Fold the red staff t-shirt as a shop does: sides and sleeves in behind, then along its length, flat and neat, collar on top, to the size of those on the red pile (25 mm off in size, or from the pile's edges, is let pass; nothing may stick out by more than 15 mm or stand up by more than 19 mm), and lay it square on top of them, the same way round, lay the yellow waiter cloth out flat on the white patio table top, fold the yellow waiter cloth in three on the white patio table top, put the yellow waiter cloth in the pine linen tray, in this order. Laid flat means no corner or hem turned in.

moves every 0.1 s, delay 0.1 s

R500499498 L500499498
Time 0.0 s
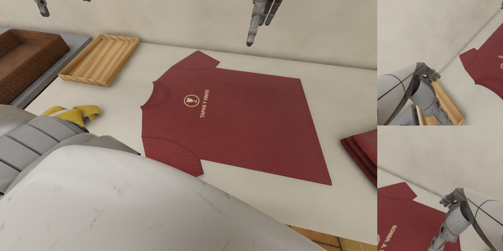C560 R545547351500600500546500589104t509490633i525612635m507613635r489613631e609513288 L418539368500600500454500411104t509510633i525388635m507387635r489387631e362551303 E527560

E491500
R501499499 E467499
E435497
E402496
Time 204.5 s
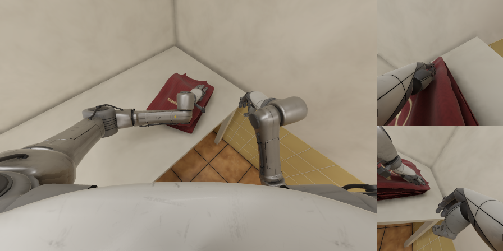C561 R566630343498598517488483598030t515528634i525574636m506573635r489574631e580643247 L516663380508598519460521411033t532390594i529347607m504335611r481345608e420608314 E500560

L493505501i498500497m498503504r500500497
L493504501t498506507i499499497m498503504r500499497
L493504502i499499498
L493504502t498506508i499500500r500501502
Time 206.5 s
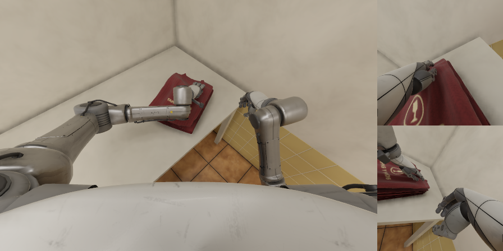C561 R566630342498598517488483598030t515528634i525574636m506573635r489574631e581643247 L510654374506599514462515409036t531394599i529346605m503337614r481343605e413603314 E500560

L484500459e478507484
L486507465e483510483
L491515476e490511486
L495519487e497510490
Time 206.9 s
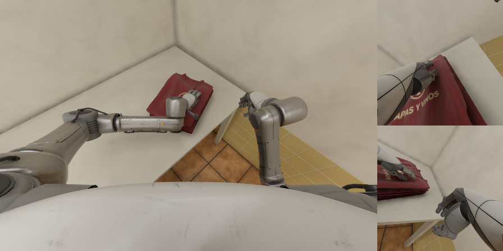C561 R566630343498598517488483598030t515528634i525574636m506573635r489574631e581643247 L504657360506599514462515409039t530395601i529345605m504334610r481343605e406608308 E500560

L498518495e500507493
L500515498e502506496
L500512498m501501501
L499510499t499504505m501502502
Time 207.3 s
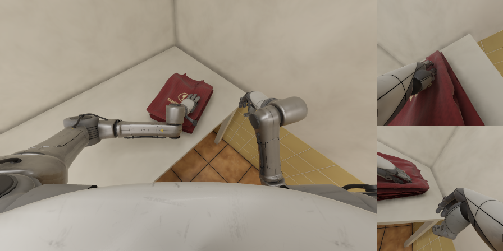C561 R566630343498598517488482598030t515528634i525574636m506573635r489574631e581643247 L504662359507599516462517409037t532391596i529344603m504332607r481342604e406611305 E500560

L500508500t498506507m501504504
L500503500t498507509i500501502r500502502
L500495499t498508510m501505506r500503503
L499486498t498508510i500502503m501505506
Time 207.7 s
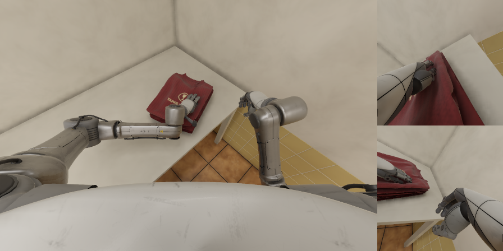C561 R566630343498598517488483598030t515528634i525574636m506573635r489574631e581643247 L504661359507598516462517409038t531393598i529344604m505333609r481343605e405611305 E500560

L497480494t498508509
L493479486i501500500r499500500e491489504
L488484475t500500501i500499499m500499498r500499499e485493496
L483492468t501496496m499498497e481500487
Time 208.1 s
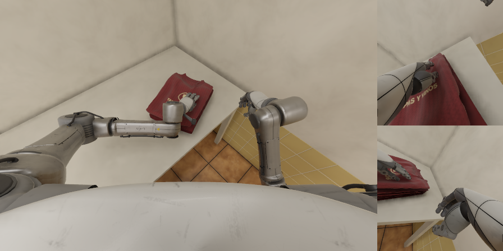C561 R566630342498598517488483598030t515528634i525574636m506573635r489574631e581643246 L501654353506599514462515409043t529400606i529345605m505337613r481344606e401608305 E500560

L482499465t501495495e480505482
L484507469m500498499e484507482
L490515479i500500499m500499500e490508485
L496519490e496507489
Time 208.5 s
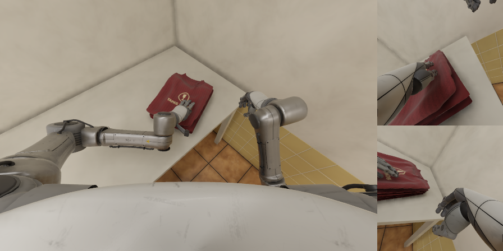C561 R566630343498598517488483598030t515528634i525574636m506573635r489574631e581643247 L494657341506599514462515409040t530396602i529345605m505334610r481344605e394610297 E500560

L499518497i500500499
L500515499
L500511499i500500501
L500509500
